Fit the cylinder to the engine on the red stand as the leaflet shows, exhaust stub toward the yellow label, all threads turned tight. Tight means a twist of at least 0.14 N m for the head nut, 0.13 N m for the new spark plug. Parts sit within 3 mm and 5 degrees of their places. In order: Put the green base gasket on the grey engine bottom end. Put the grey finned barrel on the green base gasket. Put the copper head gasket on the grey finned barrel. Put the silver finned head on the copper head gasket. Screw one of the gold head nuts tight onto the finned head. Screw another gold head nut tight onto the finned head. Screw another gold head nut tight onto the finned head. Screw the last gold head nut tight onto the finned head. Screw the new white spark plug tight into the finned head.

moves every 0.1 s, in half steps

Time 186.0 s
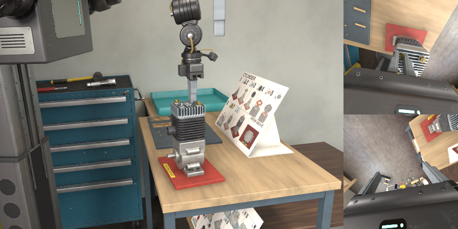C516 R522505421500600500511500599110e464426401 L513564515500600500513500401012e503457563

L503502500500604500500e498492494
L503502500500604500500e500500500
L503502497500604500500e501504502
L503502497500604500500
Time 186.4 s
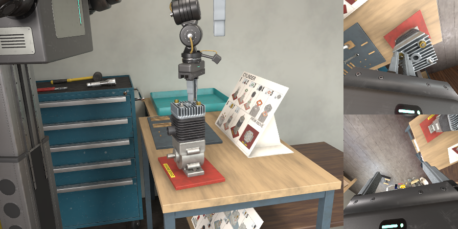C516 R522505421500600500511500599110e464426401 L513564515500600501442500418012e503456563

L503502497500604500500e500500500
L503502497500598500500
L503502497500562500500
L503500497500524500500
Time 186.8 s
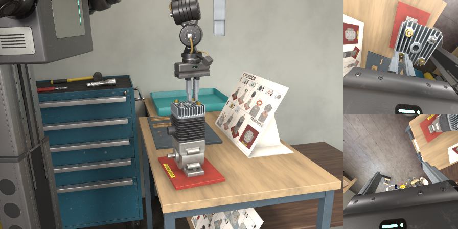C516 R522505421500600500511500599110e464426401 L513564515500600501405500469012e502455562

hold
hold
L503500497497524500500e501504504
L503500497497548500500e504510510
